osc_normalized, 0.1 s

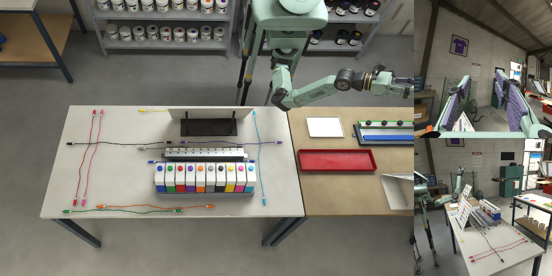R 823 277 646, 48 80 37, 83 -55 11, 51. Base. Camera 1482 -510 1434, -51 4 -86, 3 100 3

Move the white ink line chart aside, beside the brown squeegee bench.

[0.061, -0.141, 0.080, 0.121, 0.005, -0.033, 0.16, 0.000, 0.000, 0.000]
